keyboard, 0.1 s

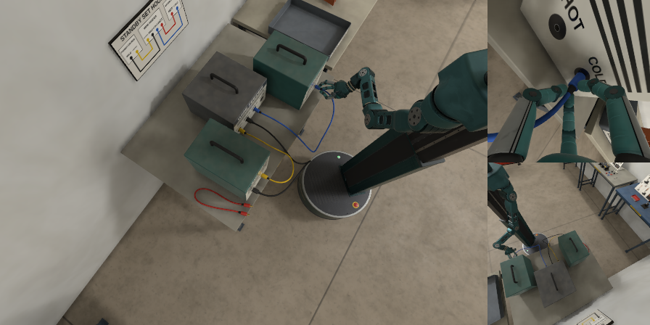R 424 1242 810, -67 62 42, 20 -40 90, 13, tips 0 -11 152, 22 13 152, -7 4 152. Base. Camera 2102, -3 96 29, 100 3 0

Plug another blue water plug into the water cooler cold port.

> a5 w3 x13 thumb 0 1 0 index 0 -1 -1 middle 1 0 -1
